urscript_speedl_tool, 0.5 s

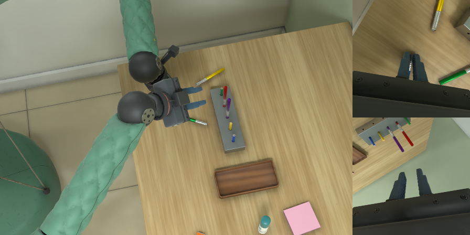R 4 1327 681, 69 57 45, -27 -37 89, 24. L -74 1560 836, 31 93 21, 56 0 -83, 9. Camera 1576, -4 90 43, 100 4 0

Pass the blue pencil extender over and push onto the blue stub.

speedl(in_tool([0.000, 0.000, 0.000, 0.00, 0.00, 0.00]), a=5) # right
rq_move(200) # right
speedl(in_tool([0.034, 0.026, -0.051, -0.01, -0.13, -0.03]), a=5) # left
rq_move(255) # left
